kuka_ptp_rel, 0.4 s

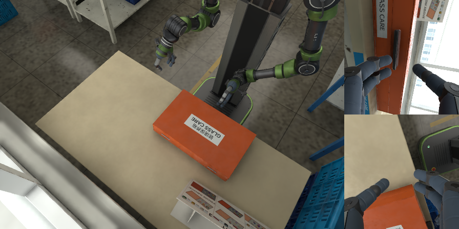R joints -1 -12 134 -10 -84 -166, 418 -234 987, 0 0 -100, -97 26 0, 40, tips 0 -29 146, 12 28 147, -12 28 147. L joints -70 -25 80 -125 -92 -50, 359 97 876, 98 0 -19, 19 0 98, 34, tips 0 27 145, 12 -24 146, -12 -24 146. Torso joints 690. Base. Camera 1031 268 1964, -37 -27 -89, -61 80 1

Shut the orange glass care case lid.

R: GRIP(40.5)
L: PTP_REL {A1 -3.65, A2 -7.46, A3 19.21, A4 9.40, A5 6.58, A6 -12.34}
L: GRIP(43.9)
L: SET_thumb({thumb_x 0.0, thumb_y 3.3, thumb_z 0.0})
L: SET_index({index_x 0.0, index_y -3.5, index_z 0.0})
L: SET_middle({middle_x 0.0, middle_y -3.5, middle_z 0.0})
